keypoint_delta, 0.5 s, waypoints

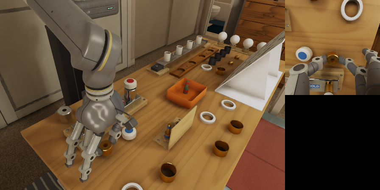R -84 430 342, 0 100 0, -63 0 -77, 30, tips 0 -27 175, 30 95 176, 0 26 178, -30 95 176. Base. Camera 468, 3 60 80, 100 -4 0

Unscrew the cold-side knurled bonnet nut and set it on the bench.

R499511501505500501497500496t500497500i500500500m500502500r500500500 B500500500
